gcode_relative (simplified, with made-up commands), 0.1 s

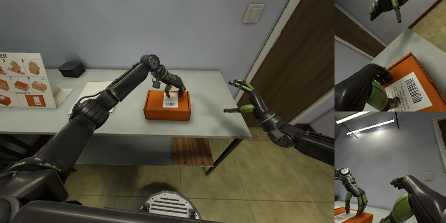R 502 -215 1010, 52 78 -34, 58 -3 81, 96, tips 15 -12 123, 21 105 124, 4 107 125, -13 107 122, -28 104 102. L 597 17 919, 13 -1 -99, -20 98 -4, 46, tips 16 -16 124, 21 -78 126, 4 -77 125, -13 -78 121, -28 -80 109. Base. Head 6 49. Camera 100 5 1349, 66 7 -75, 10 -99 0

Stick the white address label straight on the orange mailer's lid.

T1 G91 G1 X0.0 Y0.0 Z0.0 A0.0 B0.0 C0.0 S95.8
T2 G91 G1 X0.0 Y0.0 Z0.0 A0.0 B0.0 C0.0 S50.1
